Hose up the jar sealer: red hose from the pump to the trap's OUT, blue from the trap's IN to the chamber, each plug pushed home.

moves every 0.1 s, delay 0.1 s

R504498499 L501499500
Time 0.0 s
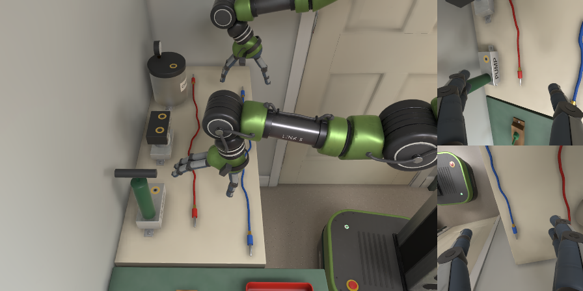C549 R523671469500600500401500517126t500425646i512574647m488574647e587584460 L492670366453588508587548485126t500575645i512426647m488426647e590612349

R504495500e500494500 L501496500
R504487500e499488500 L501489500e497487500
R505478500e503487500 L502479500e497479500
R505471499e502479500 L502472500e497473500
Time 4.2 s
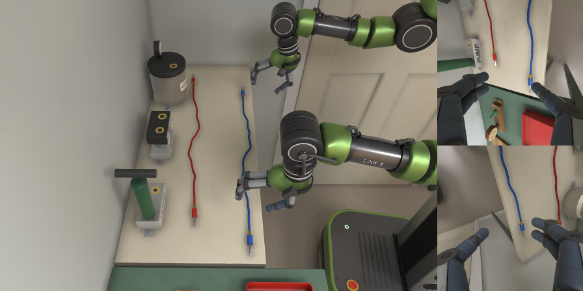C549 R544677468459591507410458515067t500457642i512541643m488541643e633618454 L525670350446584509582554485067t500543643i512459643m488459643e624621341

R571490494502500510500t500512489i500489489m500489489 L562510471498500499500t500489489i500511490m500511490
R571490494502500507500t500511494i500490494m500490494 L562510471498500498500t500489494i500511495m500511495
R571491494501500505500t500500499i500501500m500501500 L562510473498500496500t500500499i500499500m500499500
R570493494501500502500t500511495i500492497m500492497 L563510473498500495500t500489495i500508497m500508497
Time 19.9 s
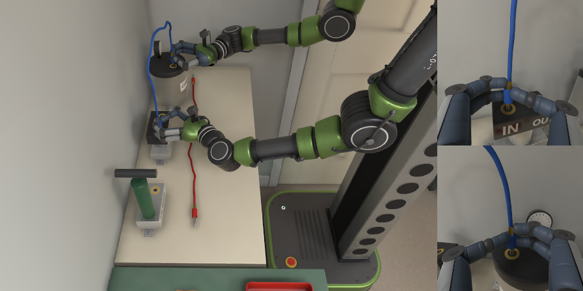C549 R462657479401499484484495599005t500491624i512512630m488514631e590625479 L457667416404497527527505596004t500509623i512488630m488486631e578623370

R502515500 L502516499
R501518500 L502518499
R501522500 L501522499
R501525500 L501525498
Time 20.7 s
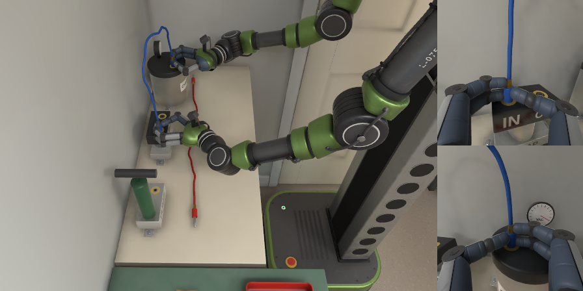C549 R462661479401498484484493598005t500491624i512512631m488513631e587625480 L457672416404496528527507596004t500509624i512488631m488486631e573622371

hold
hold
hold
hold
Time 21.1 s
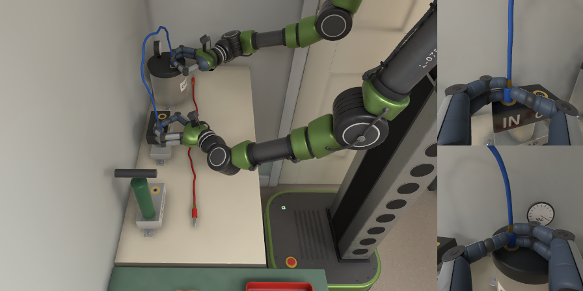C549 R462661479401498484484493598005t500491624i512512631m488513631e587625480 L457672416404496528527507596004t500509624i512488631m488486631e573622371

hold
hold
R501509500 L502509499
R501504500t500519486m500478485 L502504499i500521485m500522485
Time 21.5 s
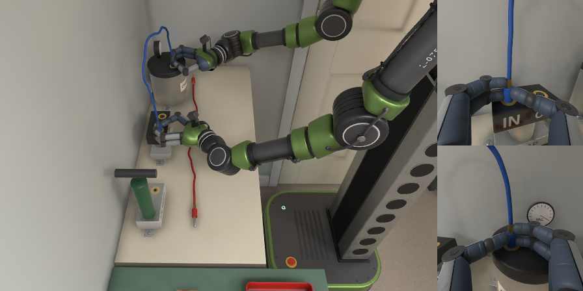C549 R462661479401498484484493599005t500491624i512512631m488513631e587625480 L457672416404496528527507596004t500509624i512488631m488486631e573622371

R501500500 L502500499499500499500
R501497500 L502497499
L502497499
L502497499
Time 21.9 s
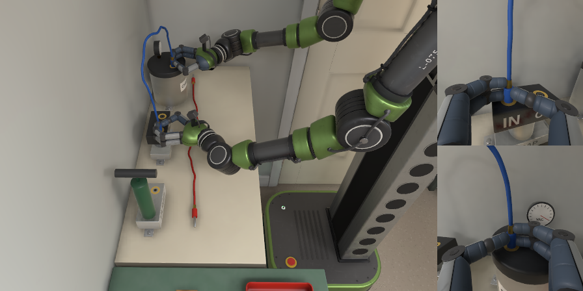C549 R462661479401499484484493599005t500491624i512512631m488513631e589625479 L457672416404498528527507596004t500509624i512488631m488487631e576623370

R502497500501500501500
L502497499
hold
hold
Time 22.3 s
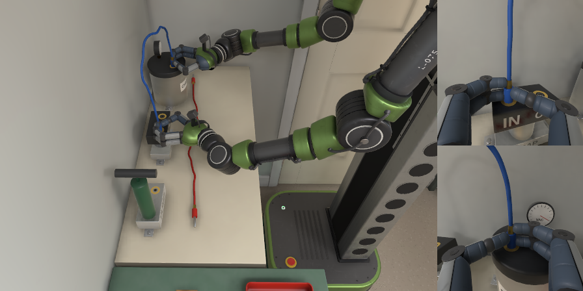C549 R462661479401499484484493599005t500491624i512512631m488513631e590625479 L457672416404498528527507596004t500509624i512488631m488487631e577624370

R501499500t500517488i500481487m500480486 L502498499t500484489i500519488m500519487
Rt500505497i500493494m500491493 L502499499t500495497i500508494m500509493
R501500500t500491504i500506499m500505498 Lt500510504i500494499m500495498
R503500500t500485505i500511499m500510499 L503499499t500515506i500489500m500490500
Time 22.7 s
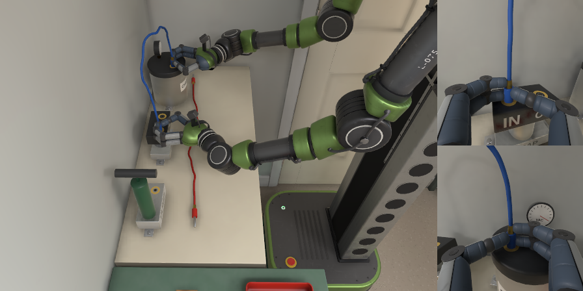C549 R462661479401499484484493598006t500490624i512512631m488513631e590625479 L457671416404498528527507596005t500509624i512488631m488486631e577623370

R512499500t500484506i500512500m500511500 L511498496t500516506i500488500m500489500
R524499500m500508501 L520498492499500500500i500492500m500492500
R535499499505498500500t500496501i500503500m500503500 L528498485494501499500t500503501i500497500m500497500
R542500498510496501500t500501500 L533498480489503499500
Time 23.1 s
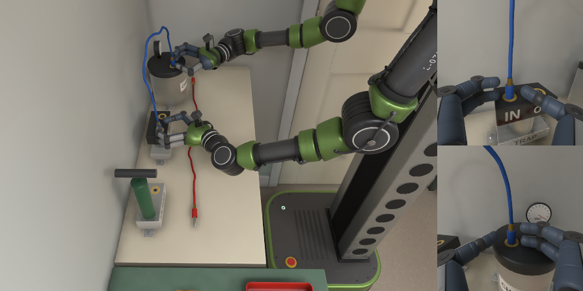C549 R466661479401499484484492598032t500475630i512524630m488524631e592625478 L460671415404498528528508596032t500525630i512477630m488476630e580624369

R539501497516493501500i500499500m500499500 L531498477484505498500m500501500
R533502496519490500500 L527499477481507498500
R526504496521488499500 L522500476480508497500
R521505495521488498500 L519502475480508496500
